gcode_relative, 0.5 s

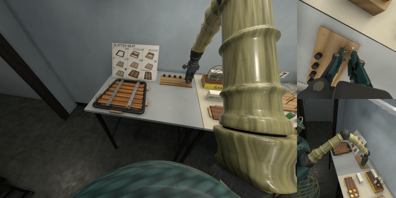R 752 -587 63, 0 0 -100, -94 33 1, 22. Base. Head -18 45. Camera 128 -27 593, 67 -22 -71, -31 -95 0

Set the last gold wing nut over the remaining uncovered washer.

G91 G1 X1.8 Y-9.7 Z-4.1
